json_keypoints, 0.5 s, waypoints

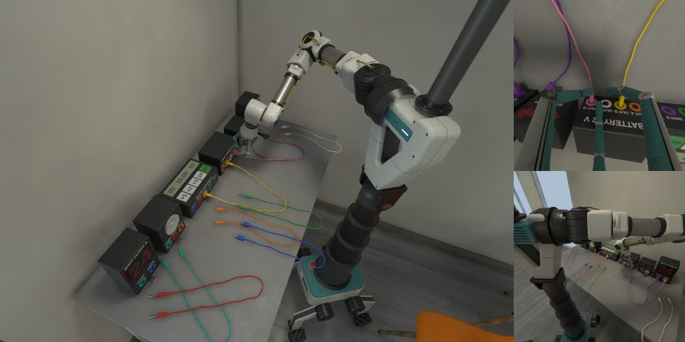R 385 -497 91, 12 -22 -97, 88 47 0, 25, tips 0 -19 199, 16 9 199, -16 9 200. Base. Camera 576 498 1029, -18 -66 -73, -98 22 4
{"arm": {"points": [370.2, -471.1, 207.2, 364.7, -507.6, 90.8, 404.3, -486.8, 91.1], "thumb": [0.0, -18.8, 199.4], "index": [16.4, 9.3, 199.4], "middle": [-16.4, 8.9, 199.7]}, "base": [0.0, 0.0, 0.000]}

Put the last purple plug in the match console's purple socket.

{"arm": {"points": [344.6, -530.5, 215.1, 323.0, -558.5, 98.3, 366.8, -565.2, 100.3], "thumb": [0.0, -18.6, 199.3], "index": [16.8, 9.9, 199.8], "middle": [-17.0, 9.4, 199.9]}, "base": [0.0, 0.1, 0.000]}
